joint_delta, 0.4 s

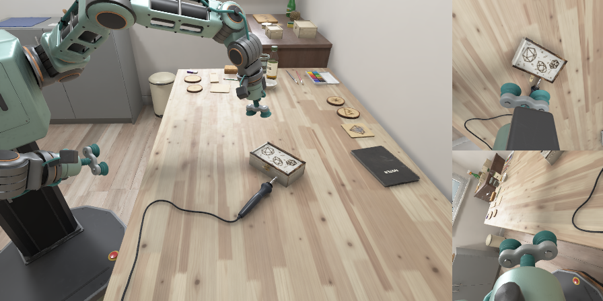R joints 93 19 85 105 22 -15 126, 437 155 191, -19 88 -44, 79 -13 -60, 40. L joints 124 4 -61 79 -50 -31 99, 569 576 193, 15 21 -97, 97 17 18, 40. Torso joints 554. Camera 991 -1 587, -55 58 -60, 72 69 0

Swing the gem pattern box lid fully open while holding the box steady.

R375476493449363442357500 L415528518416531560477500
